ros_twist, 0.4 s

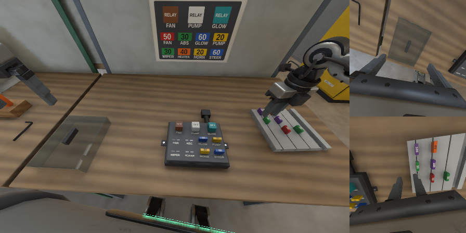R 460 -294 96, 0 1 -100, 29 -96 -1, 29. L 270 411 224, 0 0 -100, 26 -97 0, 110. Base. Head 9 50. Camera 116 12 417, 64 10 -76, 16 -99 0

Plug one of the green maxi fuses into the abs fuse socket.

right_twist: {linear: {x: 0.046, y: -0.065, z: -0.055}, angular: {x: -0.01, y: 0.01, z: -0.21}}
right_gripper: {position: 0.029}
left_twist: {linear: {x: 0.000, y: 0.000, z: 0.000}, angular: {x: 0.00, y: 0.00, z: 0.00}}
left_gripper: {position: 0.110}
cmd_vel: {linear: {x: 0.000, y: 0.000}, angular: {z: 0.000}}
head: {pan: 0.00, tilt: 0.00}
